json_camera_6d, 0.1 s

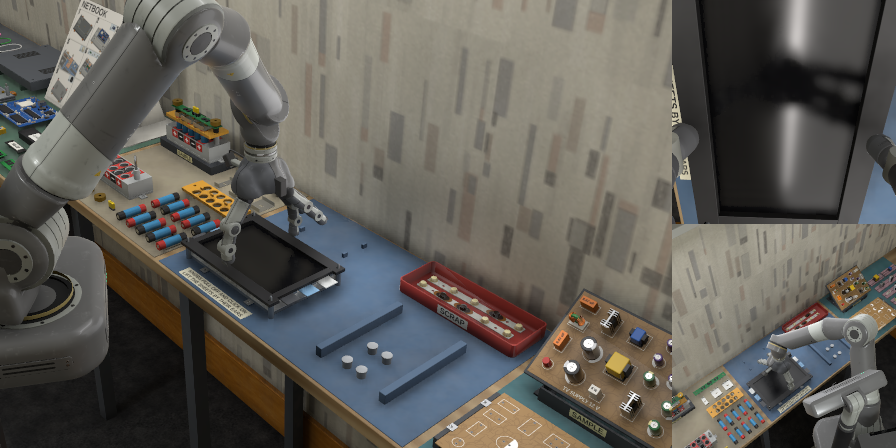R -141 29 1585, -3 87 50, 74 -32 60, 135, tips 0 -80 176, 30 124 157, 0 78 178, -30 125 157. Base. Camera 899, 3 -86 -50
{"arm": {"position": [-0.141, 0.029, 1.585], "rotation": [-0.676, -0.385, 0.628, 0.736, -0.320, 0.597], "gripper": 0.135, "thumb": [0.000, -0.080, 0.176], "index": [0.030, 0.124, 0.157], "middle": [0.000, 0.078, 0.178], "ring": [-0.030, 0.125, 0.157]}, "base": [0.000, 0.000, 0.000]}

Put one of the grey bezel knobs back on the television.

{"arm": {"position": [-0.132, 0.037, 1.572], "rotation": [-0.677, -0.385, 0.627, 0.735, -0.319, 0.598], "gripper": 0.118, "thumb": [0.000, -0.073, 0.176], "index": [0.030, 0.125, 0.157], "middle": [0.000, 0.067, 0.178], "ring": [-0.030, 0.125, 0.157]}, "base": [0.000, 0.000, 0.000]}
